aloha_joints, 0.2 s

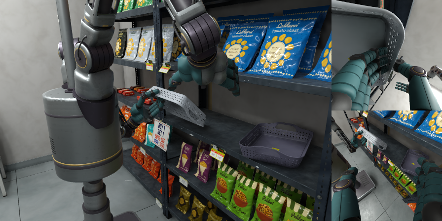R joints 70 11 -11 112 41 85 -65, 322 -550 1336, 56 65 -51, 78 -63 5, 202, tips 0 -119 232, 37 116 235, 0 116 235, -37 116 235. L joints 64 97 18 108 63 97 -61, 496 101 1157, 56 -40 73, -79 3 62, 0, tips 0 21 231, 37 -9 233, 0 -6 232, -37 -4 232. Torso joints 307. Camera -277 -1277 1518, 49 82 -29, 85 -52 -4
[1.119, 1.694, 0.310, 1.889, 1.108, 1.685, -1.071, 0.00, 0.000, 0.021, 0.231, 0.037, -0.009, 0.233, 0.000, -0.006, 0.232, -0.037, -0.004, 0.232, 1.224, 0.193, -0.186, 1.950, 0.710, 1.489, -1.129, 1.00, 0.000, -0.119, 0.232, 0.037, 0.116, 0.235, 0.000, 0.116, 0.235, -0.037, 0.116, 0.235, 0.307]

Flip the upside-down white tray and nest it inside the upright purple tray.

[1.100, 1.716, 0.311, 1.815, 0.985, 1.717, -1.137, 0.00, 0.000, 0.002, 0.222, 0.037, -0.001, 0.230, 0.000, -0.002, 0.231, -0.037, 0.003, 0.229, 1.224, 0.192, -0.186, 1.950, 0.710, 1.488, -1.128, 1.00, 0.000, -0.119, 0.232, 0.037, 0.116, 0.235, 0.000, 0.116, 0.235, -0.037, 0.116, 0.235, 0.307]
